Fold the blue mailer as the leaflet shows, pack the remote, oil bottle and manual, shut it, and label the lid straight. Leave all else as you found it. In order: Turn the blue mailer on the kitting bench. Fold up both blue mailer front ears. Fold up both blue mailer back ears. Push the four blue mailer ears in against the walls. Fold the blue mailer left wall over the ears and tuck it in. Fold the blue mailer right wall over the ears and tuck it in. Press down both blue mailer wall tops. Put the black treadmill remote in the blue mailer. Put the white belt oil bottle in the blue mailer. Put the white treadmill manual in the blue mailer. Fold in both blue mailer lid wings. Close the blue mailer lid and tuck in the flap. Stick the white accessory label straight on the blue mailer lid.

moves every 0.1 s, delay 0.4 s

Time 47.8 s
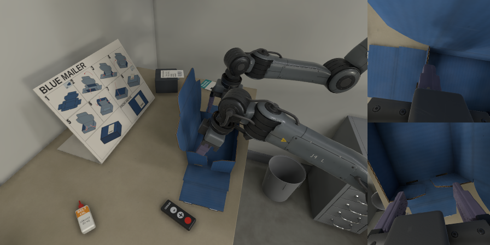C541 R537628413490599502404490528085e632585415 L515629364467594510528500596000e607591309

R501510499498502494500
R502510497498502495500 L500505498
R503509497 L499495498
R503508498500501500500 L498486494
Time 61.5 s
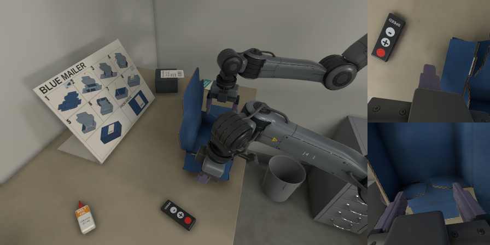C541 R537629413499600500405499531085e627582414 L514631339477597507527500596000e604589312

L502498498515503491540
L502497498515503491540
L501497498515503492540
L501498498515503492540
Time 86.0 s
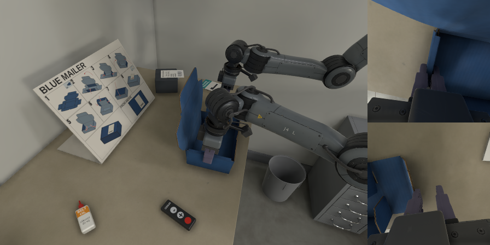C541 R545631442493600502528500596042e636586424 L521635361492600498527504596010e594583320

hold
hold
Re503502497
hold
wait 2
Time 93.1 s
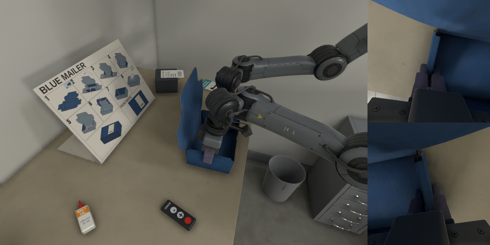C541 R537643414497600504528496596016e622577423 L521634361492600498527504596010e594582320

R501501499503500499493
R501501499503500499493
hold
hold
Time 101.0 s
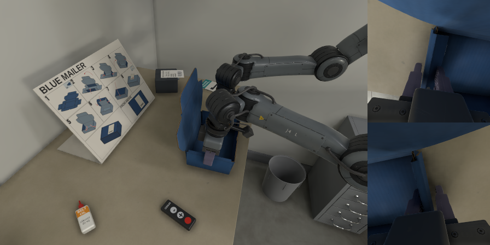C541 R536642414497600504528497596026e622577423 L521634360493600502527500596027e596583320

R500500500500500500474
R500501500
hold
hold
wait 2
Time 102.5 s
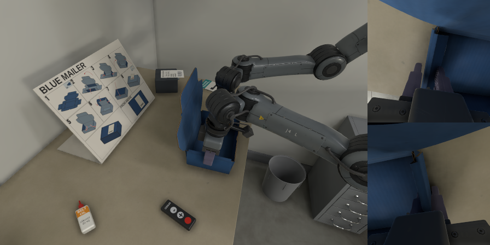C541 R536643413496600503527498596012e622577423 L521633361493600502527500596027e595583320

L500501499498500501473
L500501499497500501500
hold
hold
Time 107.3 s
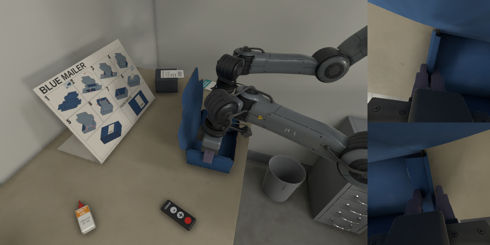C541 R536633413497600502528499596027e622577418 L521634361494600502528500596009e595583321

hold
hold
hold
hold
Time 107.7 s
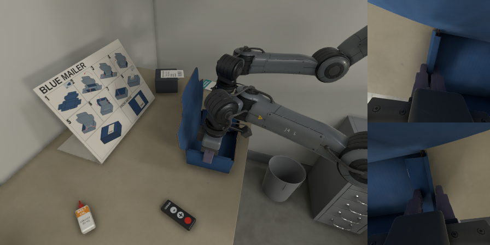C541 R536633413497600502528499596027e622577418 L521634361494600502528500596009e595583321

hold
hold
hold
hold
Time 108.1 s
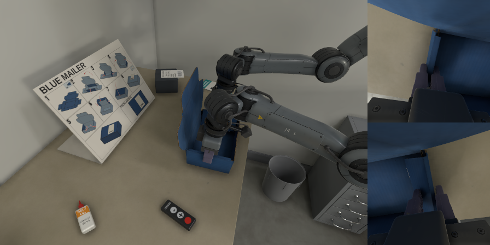C541 R536633413497600502528499596027e622577418 L521634361494600502528500596009e595583321

hold
hold
hold
hold
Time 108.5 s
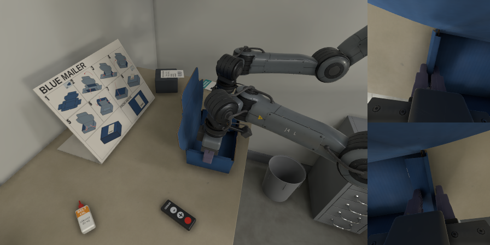C541 R536633413497600502528499596027e622577418 L521634361494600502528500596009e596583321

L500513497500500501509
L500514497
R501500501
L500515497
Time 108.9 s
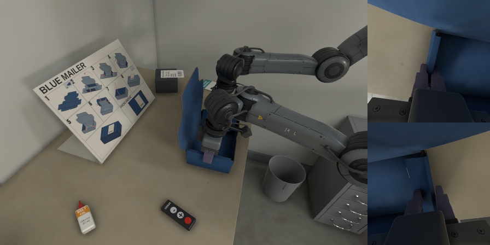C541 R536633413497600502528499596027e622577418 L521634361494600502528500596009e596583322

R501500501500500500500
L500515497
L500516497
hold
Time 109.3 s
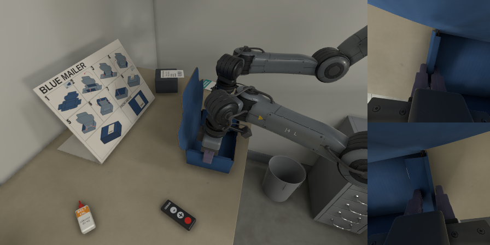C541 R536632413497600502528499596027e622577418 L521635361494600503528499596010e596583322

L500516497499500501509
hold
hold
L501516497500500500500
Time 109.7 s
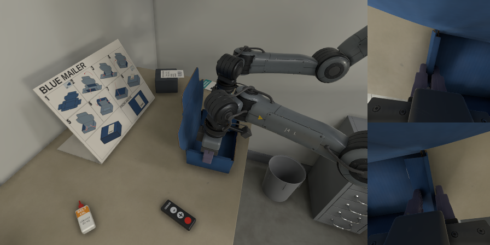C541 R536632413497600502528499596026e622577418 L520635361494600502528500596010e596583322

hold
hold
hold
hold
hold
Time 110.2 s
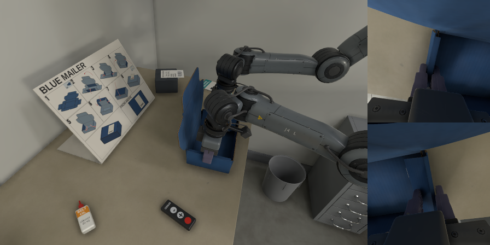C541 R536632413497600502528499596026e622577418 L520635361494600503528499596011e596583322

hold
L501516497501500501500
L501517498
L501517498501501500500
hold
L501518498502500500500
hold
L501518498502501500500
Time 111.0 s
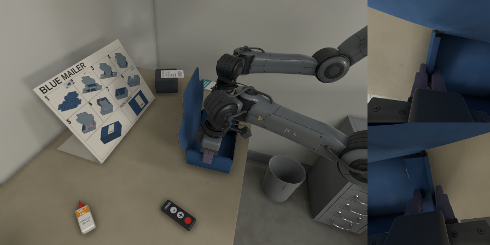C541 R536632413497600502528499596026e622577418 L520635361494600503528498596011e596583322

hold
hold
hold
hold
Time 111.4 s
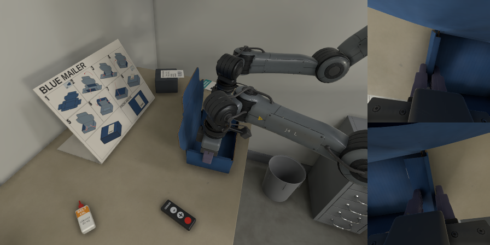C541 R536632413497600502528499596026e622577418 L520635361495600505528497596011e597583323

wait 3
R501501501501500500474
R502502501
R502503502502500499500
R503504502
hold
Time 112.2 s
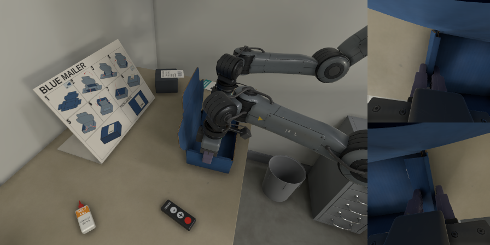C541 R536632413497600502528499596026e622577418 L520635361495600506528496596011e597583323

hold
R501501500501500500500
hold
hold
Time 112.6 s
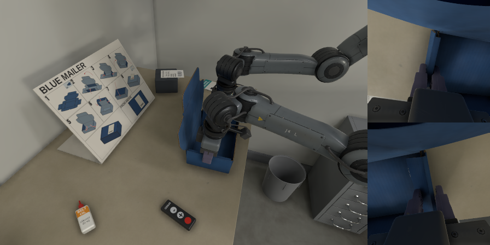C541 R536633413498600504528497596014e622577419 L520635361495600506528495596011e597583323

hold
hold
R501504500501500500505
R501507500
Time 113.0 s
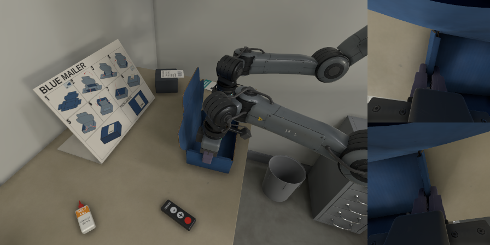C541 R537633414497600504528497596008e622577419 L520635361495600506528495596011e597583323

R501509500
R501511500
R501513500
R501514499500500500500
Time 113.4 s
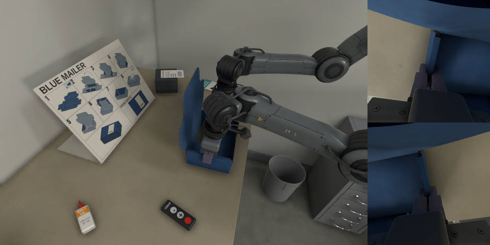C541 R537633414497600503528498596008e622577419 L520635361495600506528495596011e597583323

R501516499
R501517499
R502516499
hold
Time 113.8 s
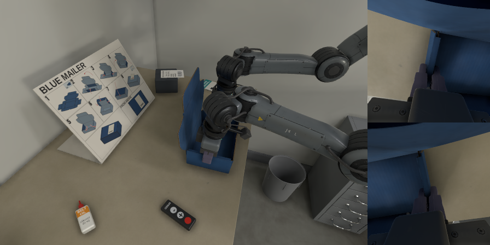C541 R537634414497600504528497596009e622577419 L520635361495600506528495596011e597583323

hold
hold
L501518497
R502515499500500500509
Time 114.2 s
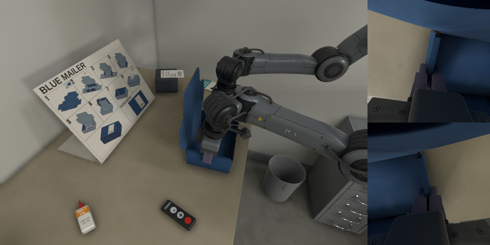C541 R536634414497600504528497596009e622577419 L520635361495600506528495596011e597583323

hold
R502516499499500500500
hold
R502515499499500500509
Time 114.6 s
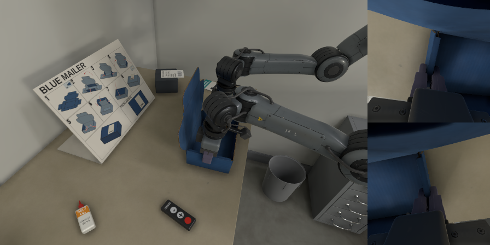C541 R536634414497600504528497596009e622577419 L520635361495600506528495596011e597583323

hold
R502515500
L501518497500500501508
L502517497499500501508
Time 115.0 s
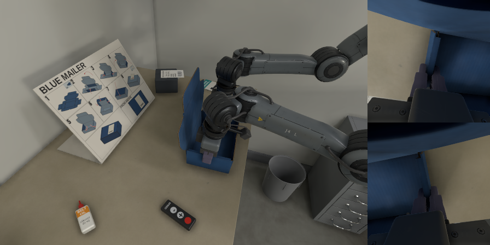C541 R536635414497600503528498596010e622577419 L520635361495600506528495596012e597583323

R502516500
R502516500499500501500
L503513497500500499508
R502517500 L503512497
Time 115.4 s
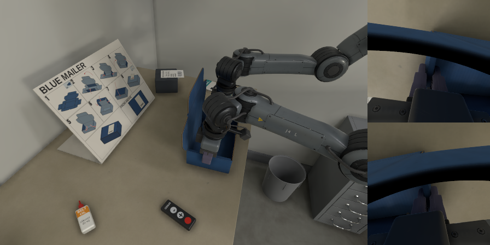C541 R536635414497600502528499596010e622577419 L520635362494600507529495596013e598584323

hold
hold
hold
hold
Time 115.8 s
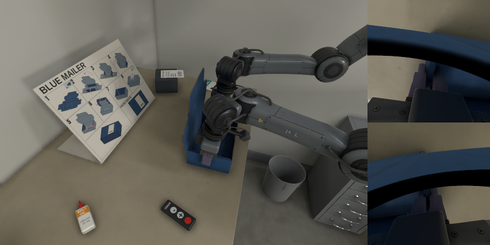C541 R536635414497600501528500596010e622577419 L520637362494600507528495596015e599584325

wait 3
R502515500499500500518 L503505497499500500514
R502512500 L503504497
R502509500 L503503497499500500500
R502507500501500500500 L502502497498500500500
R502503500 L502500497
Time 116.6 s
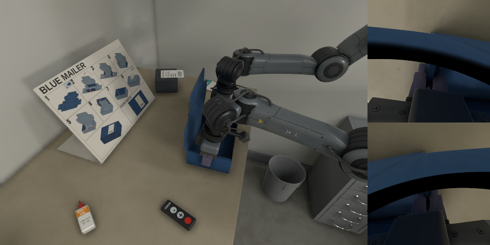C541 R536635414497600501528500596010e622577419 L520638362494600507528495596014e599584325

R499493501 L500496500
R499493500500500502500 L499493501499500501500
R500494499 L500489500
R500494500 L501487499499500501500
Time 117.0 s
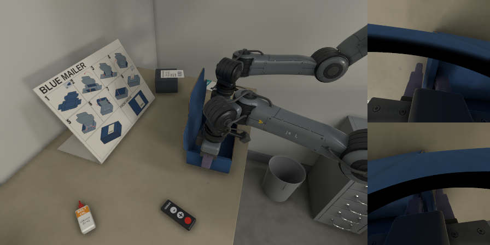C541 R537637414498600502528499596028e622578419 L521638361494600504528498596028e598584323

R499495500501500501500 L499488499
R500497500 L500493500500500501500
R501500500 L501499500
hold
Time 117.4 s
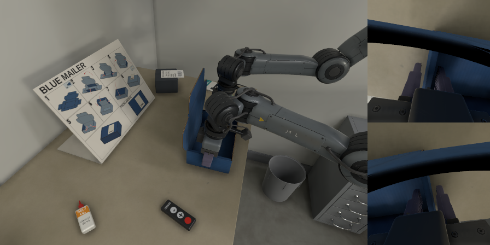C541 R537633414496600502528499596028e623578418 L521634361493600503528499596028e596584320

hold
hold
hold
R500501499 L499501500
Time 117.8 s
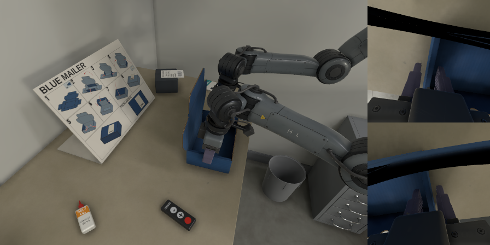C541 R537632414495600503528499596028e623578418 L521631361491600503528500596028e595584318

R499501498
R499501499
hold
hold
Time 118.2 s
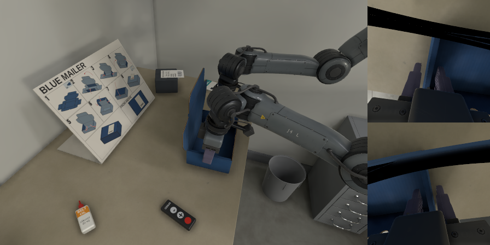C541 R537632414495600503528499596028e623578418 L520631360491600503528500596028e595584318

hold
Le504502498
Le507505495
Le508506494
Le508505495
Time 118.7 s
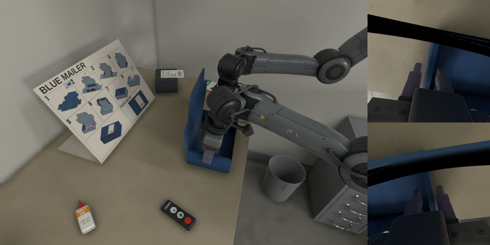C541 R537632413495600503528499596028e623578418 L520631361491600503528500596028e595583319

Le508504496
Le507504497
R500497500500500501500 L500496500
R500490500500500502500 L500490500e500501496
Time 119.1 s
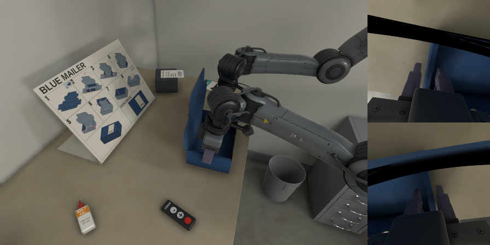C541 R537632413495600503528499596028e623578418 L520631361491600502528500596028e598586316

R499487499501501503500 L499487501500500501500e498500495
R498487498502501503500 L499488502499500502500e497500495
R499490499502500502500 L500491502
hold
